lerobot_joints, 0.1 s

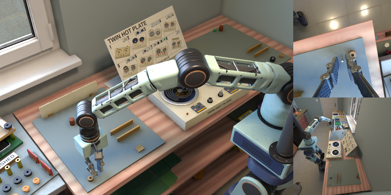R joints -62 66 -6 54 6 60 58, 364 574 47, 0 0 -100, 1 100 0, 20. Torso joints 439. Base. Camera -357 913 1085, 58 -47 -67, -64 -77 -1
{"j1.pos": -62.5, "j2.pos": 65.8, "j3.pos": -5.8, "j4.pos": 54.1, "j5.pos": 5.8, "j6.pos": 60.2, "j7.pos": 57.7, "grip.pos": 15, "t1.pos": 439.1, "forward.pos": 0.0, "left.pos": 0.0, "turn_left.pos": 0.0}

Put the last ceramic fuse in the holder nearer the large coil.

{"j1.pos": -62.6, "j2.pos": 65.9, "j3.pos": -5.8, "j4.pos": 54.0, "j5.pos": 5.8, "j6.pos": 60.2, "j7.pos": 57.8, "grip.pos": 0, "t1.pos": 439.1, "forward.pos": 0.0, "left.pos": 0.0, "turn_left.pos": 0.0}
